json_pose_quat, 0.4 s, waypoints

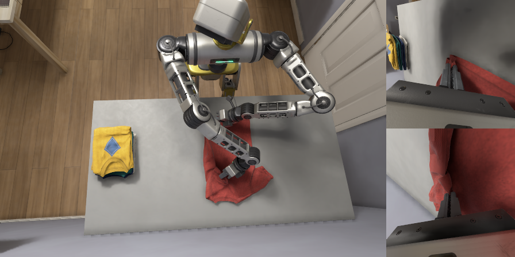R 551 -10 835, 30 -48 -82, -43 71 -57, 3. L 281 -37 830, -2 -70 -71, 1 71 -70, 4. Base. Camera 594 -195 1902, -26 6 -96, 8 100 4
{"right": {"position": [0.551, -0.010, 0.835], "rotation": [0.081, -0.257, 0.920, -0.286], "gripper": 0.003}, "left": {"position": [0.281, -0.037, 0.830], "rotation": [0.005, -0.010, -0.925, 0.380], "gripper": 0.004}, "base": [0.000, 0.000, 0.000]}

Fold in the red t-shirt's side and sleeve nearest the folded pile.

{"right": {"position": [0.549, 0.003, 0.833], "rotation": [0.077, -0.258, 0.919, -0.287], "gripper": 0.001}, "left": {"position": [0.281, -0.037, 0.829], "rotation": [0.005, -0.010, -0.922, 0.386], "gripper": 0.002}}
